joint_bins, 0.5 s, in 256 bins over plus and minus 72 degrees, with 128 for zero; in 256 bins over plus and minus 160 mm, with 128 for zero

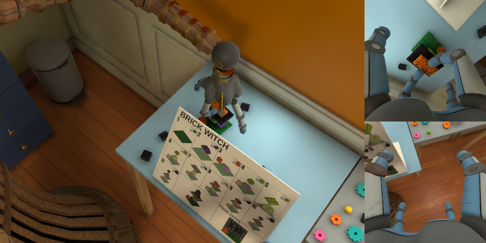R joints 26 16 0 122 19 -112 101, 645 -417 236, 49 9 -87, -36 -89 -29, 195, tips 0 -110 179, 109 0 179, 0 109 179, -109 0 179. L joints 39 73 -102 87 73 -77 79, 723 192 95, 0 0 -100, -89 -46 0, 24, tips 0 24 163, 116 0 176, 0 -20 163, -116 0 177. Torso joints 425. Base. Camera 460 -470 1198, 10 50 -86, 97 -22 -2

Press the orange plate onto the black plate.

128 128 128 128 128 128 128 255 128 128 128 128 128 128 128 128 128 128 128 128 127 127 128 124 129 128 125 13 128 128 128 128 128 128 128 128 128 128 128 128 128 128 128 128
